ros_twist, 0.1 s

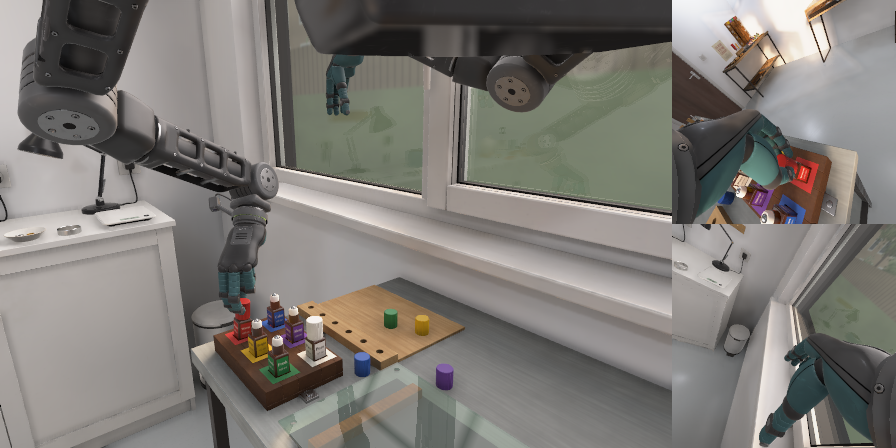R 672 -45 420, 0 0 -100, 100 1 0, 96, tips 15 -12 123, 21 106 124, 4 106 125, -13 107 122. L 405 225 97, 0 -1 -100, 93 -36 0, 15, tips 15 -32 124, 24 -58 124, 6 -65 125, -10 -43 56. Camera -325 234 432, 93 -25 -27, -26 -96 -3

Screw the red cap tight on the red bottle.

right_twist: {linear: {x: 0.000, y: 0.000, z: 0.000}, angular: {x: 0.00, y: 0.00, z: 0.00}}
right_gripper: {position: 0.096}
right_thumb: {thumb_x: 0.000, thumb_y: 0.000, thumb_z: 0.000}
right_index: {index_x: 0.000, index_y: 0.000, index_z: 0.000}
right_middle: {middle_x: 0.000, middle_y: 0.000, middle_z: 0.000}
right_ring: {ring_x: 0.000, ring_y: 0.000, ring_z: 0.000}
left_twist: {linear: {x: 0.000, y: 0.000, z: 0.000}, angular: {x: 0.00, y: 0.00, z: 0.00}}
left_gripper: {position: 0.000}
left_thumb: {thumb_x: -0.010, thumb_y: 0.058, thumb_z: 0.029}
left_index: {index_x: 0.002, index_y: -0.036, index_z: 0.012}
left_middle: {middle_x: 0.004, middle_y: -0.031, middle_z: 0.021}
left_ring: {ring_x: 0.000, ring_y: 0.000, ring_z: 0.000}
